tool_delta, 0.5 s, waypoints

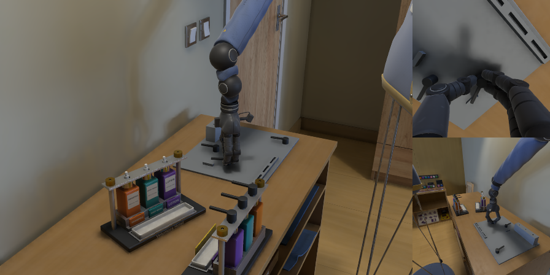R 82 800 1514, 0 100 0, 22 0 -98, 10, tips 0 -20 176, 15 10 177, -15 16 177. Base. Camera 841, 0 43 90, 100 -1 0

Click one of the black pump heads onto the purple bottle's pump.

R475522398500500428490t500520491i500485493m500484493 B500500500
